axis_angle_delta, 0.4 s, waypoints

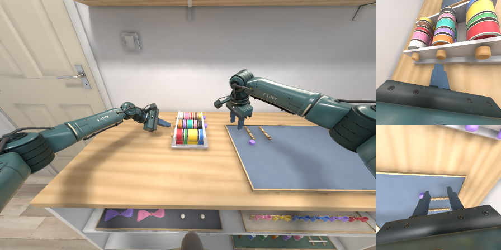R 611 -208 880, 21 -18 -96, 92 36 13, 42. L 670 122 827, 39 -71 -58, -83 0 -56, 0. Base. Head 1 33. Camera 118 2 1190, 84 2 -55, 3 -100 0

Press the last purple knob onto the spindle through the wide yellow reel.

right position: -2.7 -5.1 -1.1; rotation: -0.96 -0.22 0.16 25.0
left gripper: 0.0
base: 0.0 0.0 0.0
